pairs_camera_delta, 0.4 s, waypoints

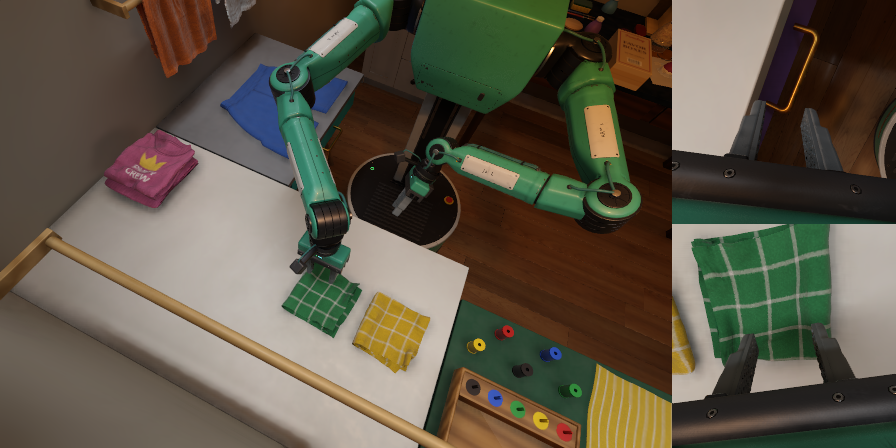R -36 122 851, -10 62 78, -89 -40 21, 50. L 181 -48 1016, -47 69 55, 16 -55 82, 33. Base. Camera 1664, 9 -49 -87

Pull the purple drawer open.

R: position x=-36 y=+6 z=+4 rotation rx=-0.8 ry=-1.3 rz=+4.3 | L: position x=-20 y=+17 z=+53 rotation rx=-10.9 ry=+3.3 rz=+10.7 | base forward=+0 left=+0 turn_left=+0.0
